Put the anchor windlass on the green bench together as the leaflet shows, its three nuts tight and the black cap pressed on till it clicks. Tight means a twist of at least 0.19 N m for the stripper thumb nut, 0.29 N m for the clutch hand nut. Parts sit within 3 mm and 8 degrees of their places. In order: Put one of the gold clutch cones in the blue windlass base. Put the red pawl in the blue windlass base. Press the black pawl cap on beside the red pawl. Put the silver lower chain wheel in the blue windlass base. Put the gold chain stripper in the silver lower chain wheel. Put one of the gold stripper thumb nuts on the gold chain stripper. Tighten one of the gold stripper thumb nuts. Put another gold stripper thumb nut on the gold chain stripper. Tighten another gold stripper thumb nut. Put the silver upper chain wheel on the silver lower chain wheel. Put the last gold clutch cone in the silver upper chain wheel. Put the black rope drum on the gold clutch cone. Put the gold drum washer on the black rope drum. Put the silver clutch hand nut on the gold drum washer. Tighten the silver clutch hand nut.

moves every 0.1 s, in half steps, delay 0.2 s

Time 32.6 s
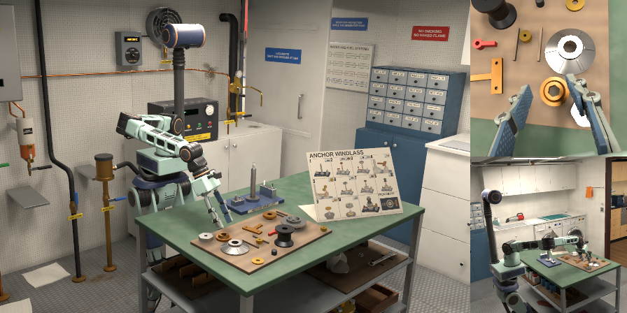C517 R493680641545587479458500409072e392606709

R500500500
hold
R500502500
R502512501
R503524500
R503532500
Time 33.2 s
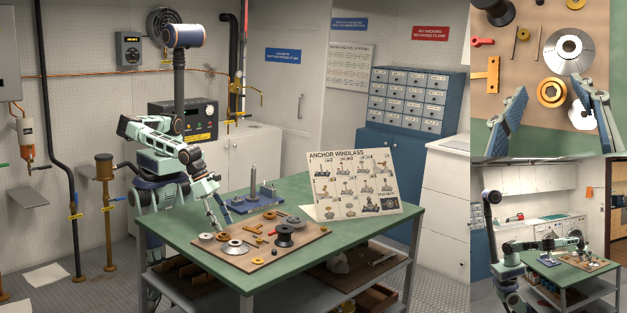C517 R493681641545587479458499409072e392607709

R502532501
R502526501
R500522500
R500514500
R500506500
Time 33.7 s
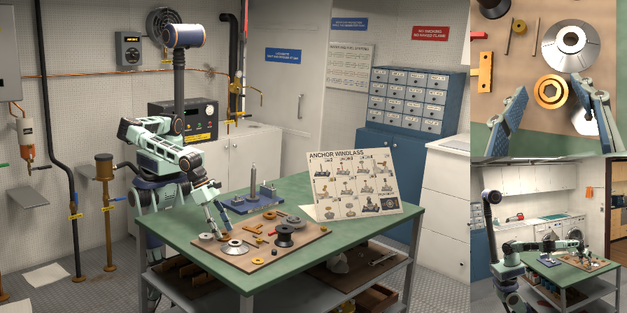C517 R494689641545587479458500409072e393610708

hold
R500500500500500500460
R500500500500500500460
R500500500500500500460
R500500500500500500460
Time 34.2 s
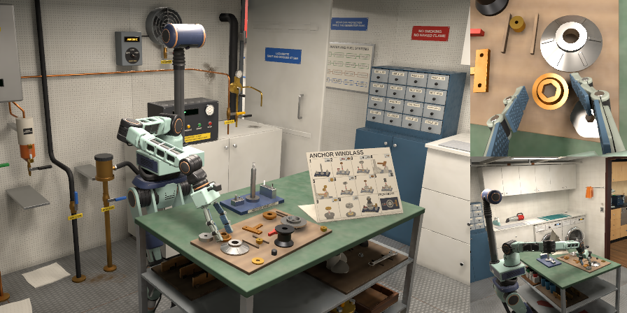C517 R494690641545587479458499409065e393611708

R500500500500500500490
R500500500500500500490
R500500500500500500490
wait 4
R500482500
R503460505
